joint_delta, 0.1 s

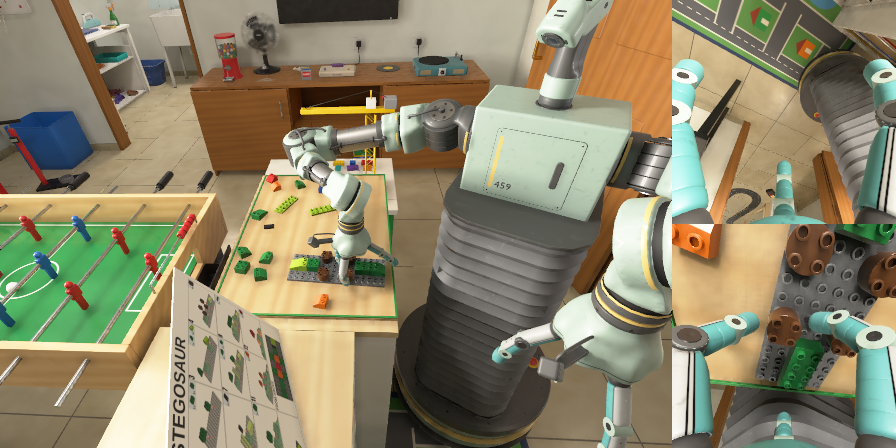R joints 60 68 -69 135 -141 116 16, 322 -310 41, 0 -2 -100, -98 -18 1, 104, tips 0 -34 147, 29 17 146, -98 56 127. L joints 111 26 -97 81 -110 117 -74, 529 137 260, 0 0 -100, 0 -100 0, 142, tips 0 82 147, 71 -41 147, -71 -41 147. Torso joints 292. Base. Camera 862 31 708, -64 -45 -62, -54 84 -5

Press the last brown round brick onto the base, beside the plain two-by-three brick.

R523506513505523517490499t500500500i500500500m500500500 B500500500
